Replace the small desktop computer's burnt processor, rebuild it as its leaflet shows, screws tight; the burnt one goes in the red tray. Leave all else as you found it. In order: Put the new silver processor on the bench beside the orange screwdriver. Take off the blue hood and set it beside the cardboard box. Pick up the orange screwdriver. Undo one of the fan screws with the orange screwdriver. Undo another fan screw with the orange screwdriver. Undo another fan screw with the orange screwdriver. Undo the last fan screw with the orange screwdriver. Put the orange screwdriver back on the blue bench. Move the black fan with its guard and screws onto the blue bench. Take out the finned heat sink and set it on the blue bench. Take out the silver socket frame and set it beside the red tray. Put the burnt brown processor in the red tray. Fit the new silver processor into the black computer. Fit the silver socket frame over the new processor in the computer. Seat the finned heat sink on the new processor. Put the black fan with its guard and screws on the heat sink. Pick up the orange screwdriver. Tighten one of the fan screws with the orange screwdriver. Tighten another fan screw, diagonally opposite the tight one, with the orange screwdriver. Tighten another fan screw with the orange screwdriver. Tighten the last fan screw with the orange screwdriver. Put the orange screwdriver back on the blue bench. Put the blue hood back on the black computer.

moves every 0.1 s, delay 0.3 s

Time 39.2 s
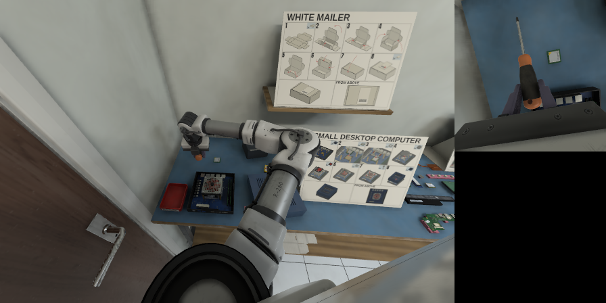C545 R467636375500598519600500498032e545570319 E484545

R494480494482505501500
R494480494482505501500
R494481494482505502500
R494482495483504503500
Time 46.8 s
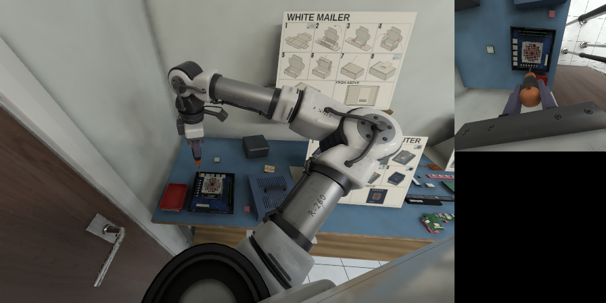C545 R476593337496600500520501402031e559545298 E484545

R500509499
hold
R500500500
hold
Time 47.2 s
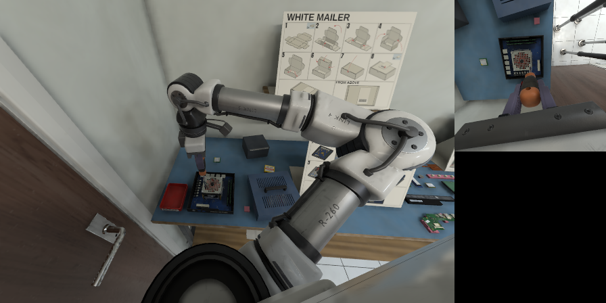C545 R479597329500600500511500401031e561543294 E484545

hold
R500500500
R500502500
R500504500
R499505500
R499505500
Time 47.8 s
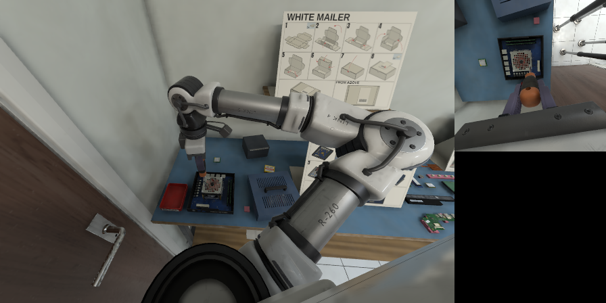C545 R479597329500600500510500401031e561544294 E484545

R499505500
R500505500
R500505500
R500505500
